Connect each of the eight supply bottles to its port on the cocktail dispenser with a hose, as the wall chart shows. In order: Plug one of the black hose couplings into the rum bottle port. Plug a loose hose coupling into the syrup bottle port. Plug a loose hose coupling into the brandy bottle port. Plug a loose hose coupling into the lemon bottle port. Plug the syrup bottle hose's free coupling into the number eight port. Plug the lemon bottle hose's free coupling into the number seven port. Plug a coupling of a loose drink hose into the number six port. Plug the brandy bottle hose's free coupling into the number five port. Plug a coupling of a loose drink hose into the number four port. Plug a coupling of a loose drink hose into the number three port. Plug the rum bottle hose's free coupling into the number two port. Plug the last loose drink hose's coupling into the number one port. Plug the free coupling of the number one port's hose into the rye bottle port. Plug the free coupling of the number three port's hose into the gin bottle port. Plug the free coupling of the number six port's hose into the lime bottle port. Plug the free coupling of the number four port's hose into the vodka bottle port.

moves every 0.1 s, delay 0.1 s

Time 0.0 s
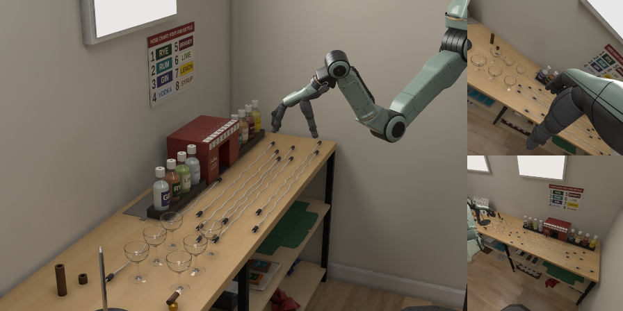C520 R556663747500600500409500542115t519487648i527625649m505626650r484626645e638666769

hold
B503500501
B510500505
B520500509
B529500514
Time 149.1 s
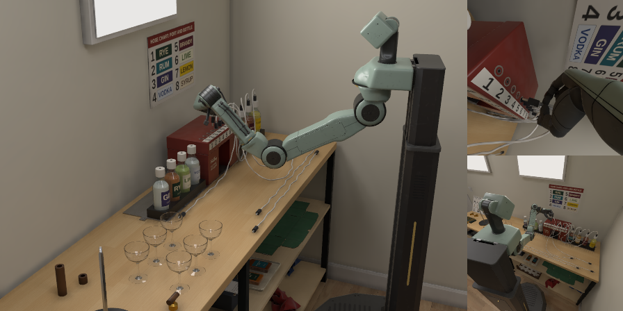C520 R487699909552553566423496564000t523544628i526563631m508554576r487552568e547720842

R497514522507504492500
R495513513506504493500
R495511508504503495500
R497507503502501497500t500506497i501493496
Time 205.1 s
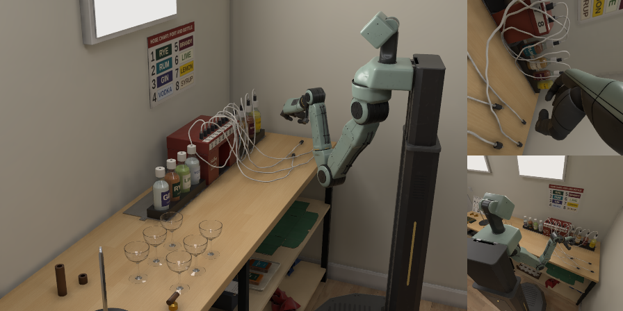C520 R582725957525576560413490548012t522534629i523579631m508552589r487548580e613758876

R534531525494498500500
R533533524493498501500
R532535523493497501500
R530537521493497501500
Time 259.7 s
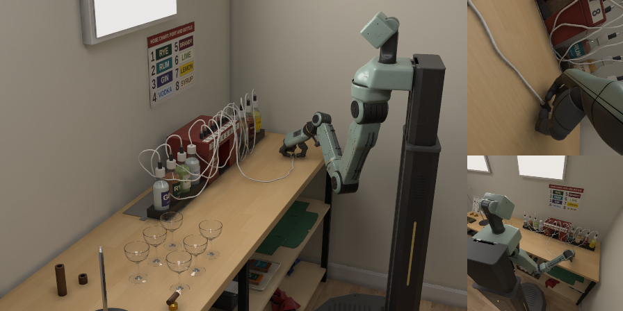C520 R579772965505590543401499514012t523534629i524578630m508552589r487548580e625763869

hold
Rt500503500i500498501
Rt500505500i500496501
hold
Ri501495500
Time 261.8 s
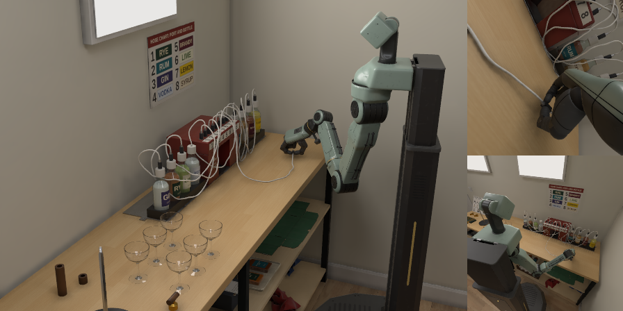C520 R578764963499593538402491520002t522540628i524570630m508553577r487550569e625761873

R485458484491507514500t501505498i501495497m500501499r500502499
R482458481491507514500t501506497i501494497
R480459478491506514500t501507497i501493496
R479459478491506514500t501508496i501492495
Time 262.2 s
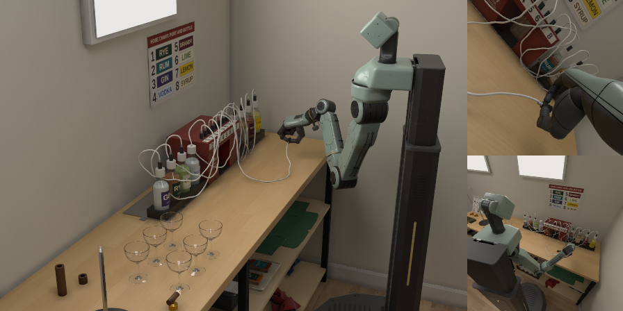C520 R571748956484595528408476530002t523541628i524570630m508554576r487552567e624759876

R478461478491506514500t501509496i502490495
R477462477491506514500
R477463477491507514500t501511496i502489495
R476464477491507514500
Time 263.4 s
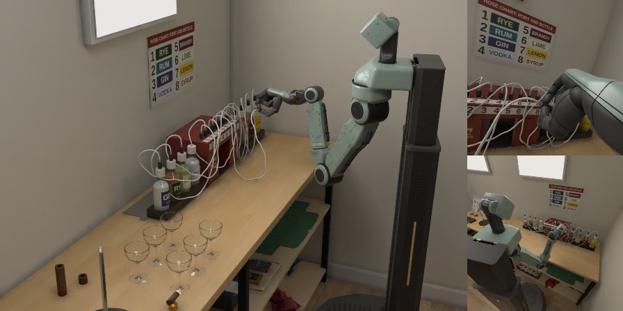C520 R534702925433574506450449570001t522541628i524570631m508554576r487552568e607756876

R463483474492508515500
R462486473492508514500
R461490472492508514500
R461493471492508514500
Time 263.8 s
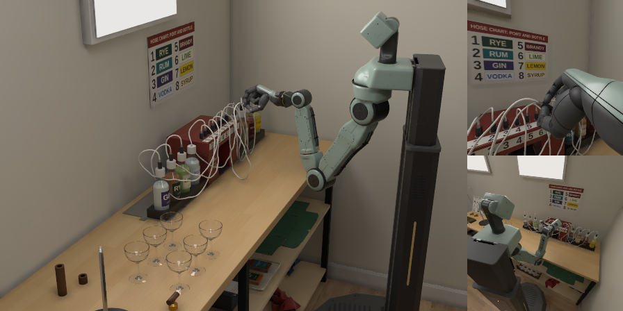C520 R517693914420559507470450581001t522541628i524570631m508554576r487552568e598757866

R461495470493508514500
R461498469493509514500
R462502468492509514500
R463505467493509514500
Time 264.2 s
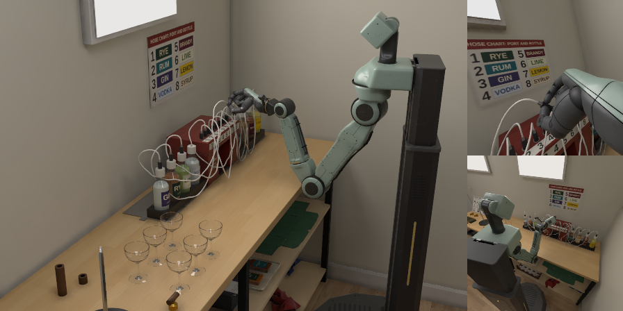C520 R500690902410542512491456589001t522541628i524570631m508554576r487552568e591759851

R464508467493509514500
R466511467493509514500
R469514467493509514500t501508497i502491495
R471516469493509514500t500504498i501494496r500500499
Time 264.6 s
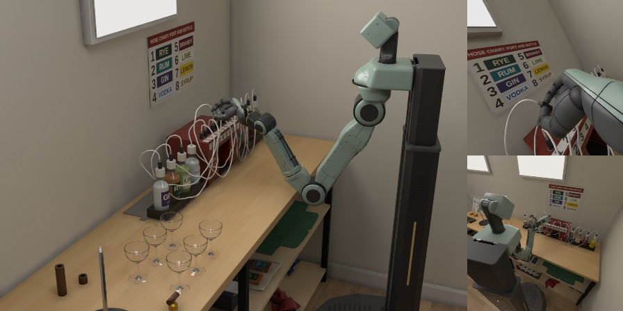C520 R483693888405525521512466593001t522541628i524570631m508554576r487552568e588760838

R474518472493509514500
R476521474493509514500t501504499
R478524477493509514500
R481524481494509513500
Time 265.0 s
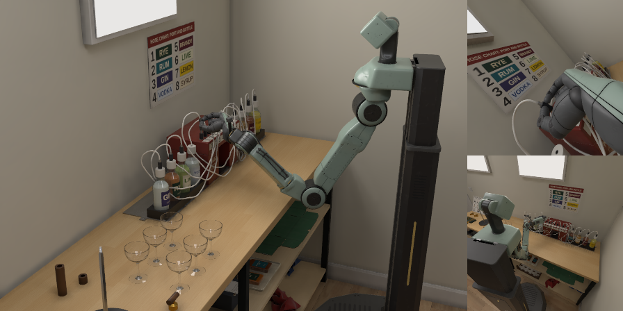C520 R472700875406507532531480593002t522541628i524570630m508554576r487552567e585758829

R484523488494508512500
R487522493495507511500
R490517497496505509500t500505498i501495497r500500501
R493512500497503506500t500504498
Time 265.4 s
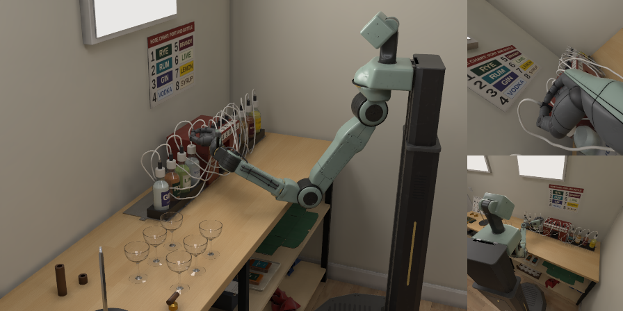C520 R464710870411493544545495589002t523541629i524569630m508554576r487552567e580755824

R497506501
hold
hold
hold
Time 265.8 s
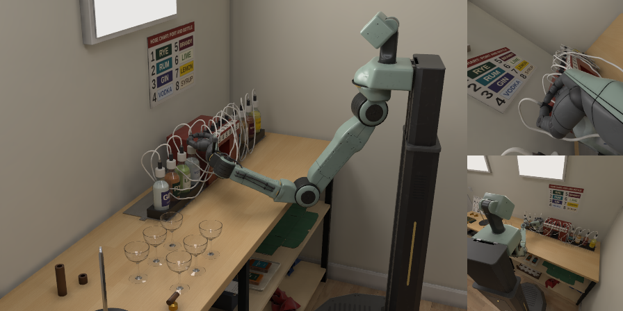C520 R463713869412489547547499588002t523541629i524569630m508554576r487552568e578754824

hold
hold
hold
hold
R500502501500501502500
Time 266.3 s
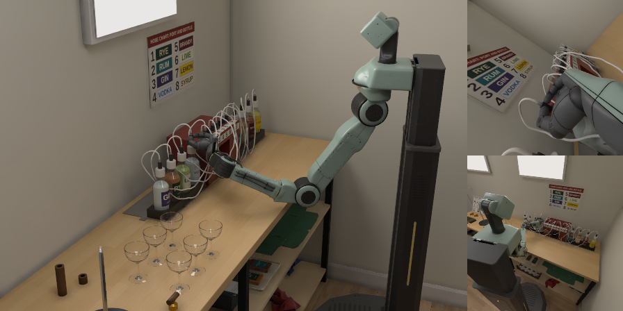C520 R463713869412489547547499588002t523541629i524569630m508554576r487552568e578754824

R499504502501500503500
R499505502501500502500
R500505501
R501505500
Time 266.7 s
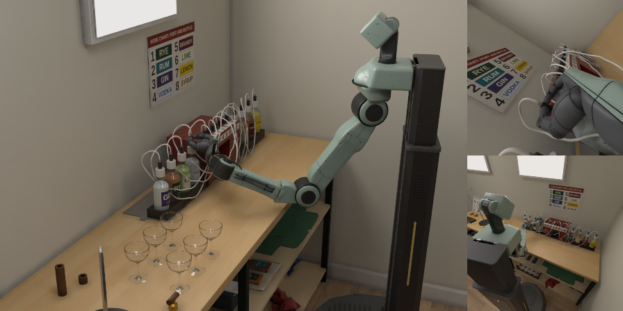C520 R462714870413486547547500588002t523541629i524569630m508554576r487552568e578754824

R500505499
R500503500
R500502500t500505498i501494497
Rt500506497
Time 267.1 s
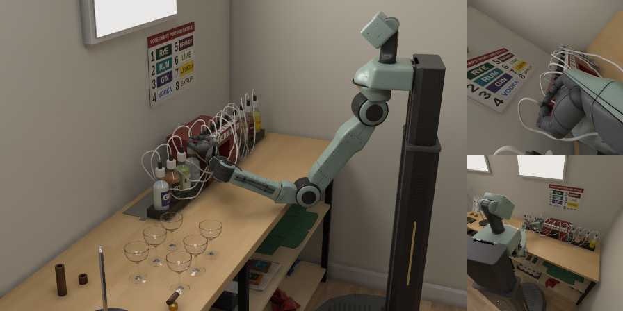C520 R463716870413486547548500588002t523541629i524569630m508554576r487552568e578754824

Rt500508497i502492496
Rt500511495i502489494
R500504500t501518491i503483490m500500501r500499501
R500508499t502524486i504478485
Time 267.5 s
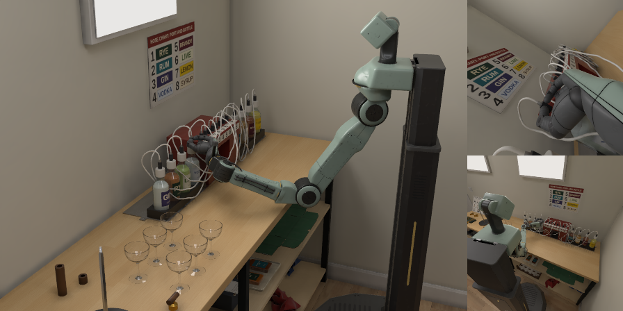C520 R463716870413486547548500588001t523541629i525569630m508554576r487552568e579754824

R500511499i504478485
R499513500t502525485i503477484r500500499
R499514501m500500499
R499517500r500501499
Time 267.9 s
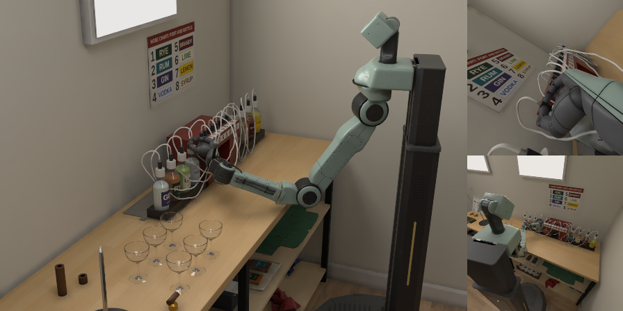C520 R463718870413485547548500588001t524542629i525569630m508554577r487551568e579754824

R499515500
R499513500
R499513500
hold
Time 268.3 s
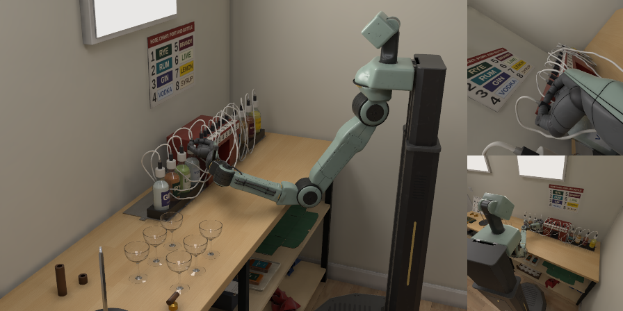C520 R463720870413485547548500588000t527542630i525569630m508554576r487552567e579755824

hold
R499508500
R499503500
R499500500
R499498500t499519488i503482489
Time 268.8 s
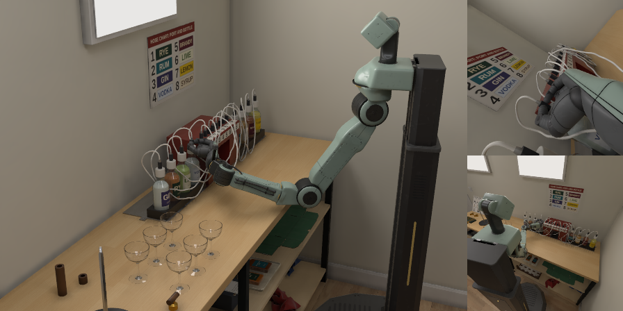C520 R463720870413487547548500588000t526542630i525569630m508554576r487552567e579755824

R500498499t500507497i501493497
R500498499t501500500i500499500
R500498500t501499500i500501500
Rt500499500
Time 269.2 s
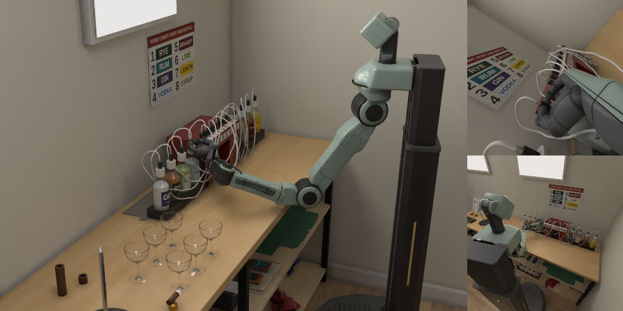C520 R463719870413486547548500588001t526541630i525570631m508554576r487552567e579755824

Rt500498500i500501500
Rt500496500i499503500
Rt500495500i499505500
Rm500500501r500499501
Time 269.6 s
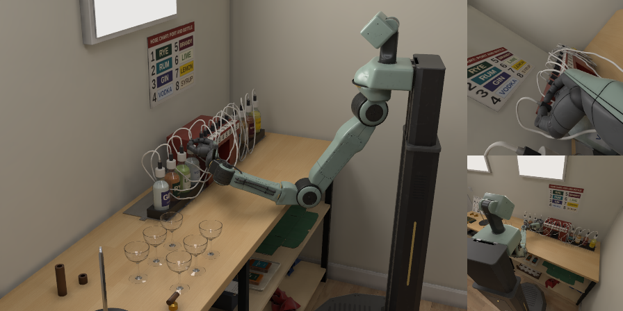C520 R463719870413486547548500588006t526538630i524572631m508554576r487552567e579755824

Rt498499500m500499507r500498506
Rt497501499m500498509r500497508
Rm500498509r500497508
Rt498501499m500500507r500499506
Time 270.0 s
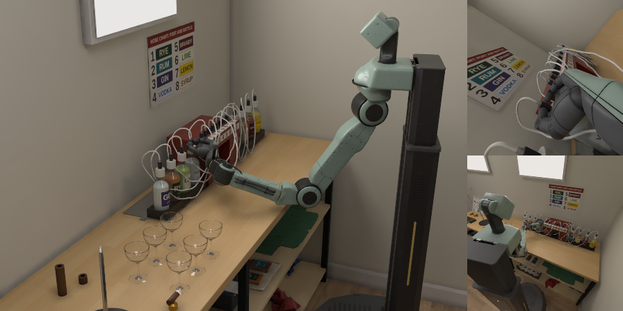C520 R463719870413486547548500588008t524537629i524576631m508552585r487549575e579755824

Rr500500504
hold
Rm499501502
hold
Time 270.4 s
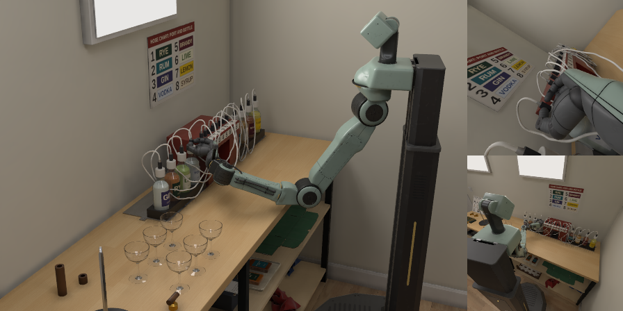C520 R463719870413486547548500588008t523537628i524576631m508552588r487549579e579755824

hold
Rm500500501
hold
Rm500500501
R503499498
R514497493
R526493487t499497500i499503499
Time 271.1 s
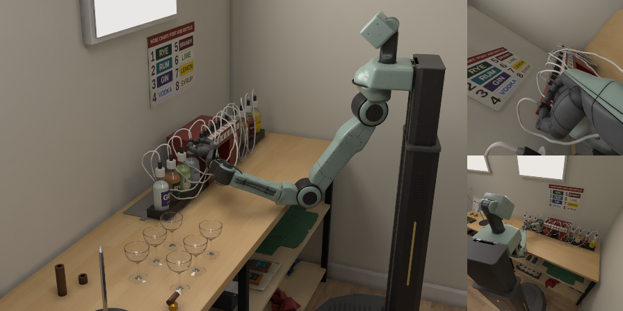C520 R463719870413486547548500588008t523537628i524576631m508553590r487549579e580755824

R535486484t500493501i499506500r500500501
R538480483t500490502i499509500
R539477484t500489501i499510500
R539476484
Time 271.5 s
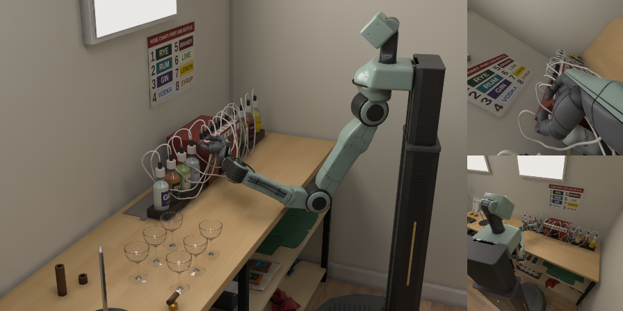C520 R479712862413487547547500588020t523529630i523583631m508553590r487549580e592761821

R539476484t499496499
R539476484
R539476484t500500499
R537477485
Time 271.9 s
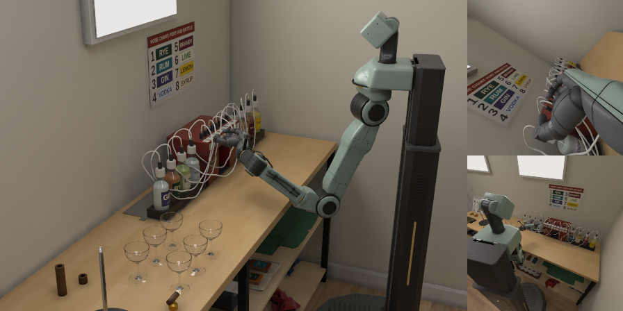C520 R494703856413487547547500588028t522524629i522588630m508553590r487549580e597764820

R531480488
R522485492
R510493496
hold
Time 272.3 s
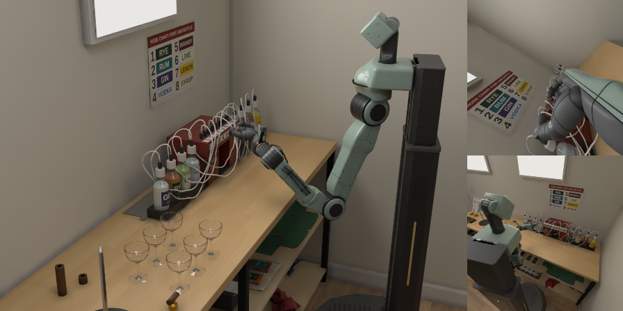C520 R508694850413487547547500588027t522524629i522588630m508553590r487549580e602765818

R500500500
hold
hold
hold
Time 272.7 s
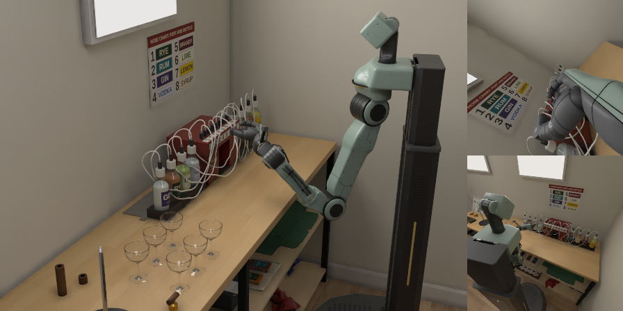C520 R508694850413486547548500588027t522524629i522588630m508553590r487549580e602765817

hold
hold
hold
hold
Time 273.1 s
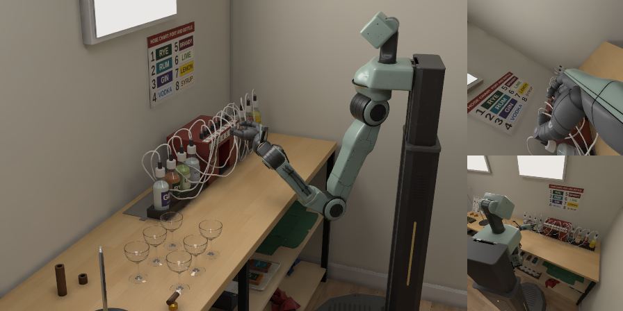C520 R508694850413486547548500588027t522524629i522588630m508553590r487549580e602765817

hold
hold
hold
hold
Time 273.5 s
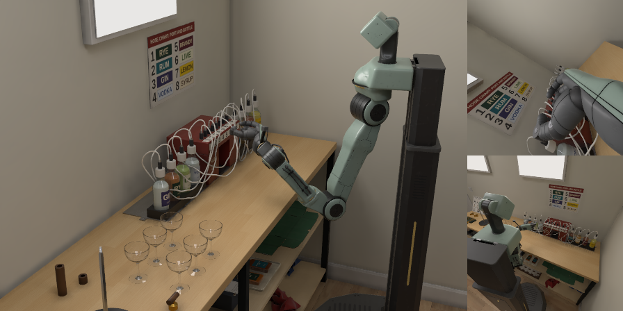C520 R508694850413486547548500588027t522524629i522588630m508553590r487549580e602765817

done
